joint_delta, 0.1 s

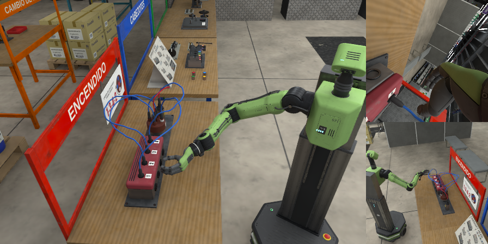R joints 0 60 99 -33 -28, 568 -559 213, 52 -84 -16, 84 54 -12, 50, tips 15 15 125, 21 79 125, 4 79 125, -13 79 122. Torso joints 692. Base. Camera 1274 83 1149, -65 -48 -59, -58 81 -3

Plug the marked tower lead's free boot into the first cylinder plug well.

R489511518487513501t500500500i500500500m500500500r501501500 B500500500
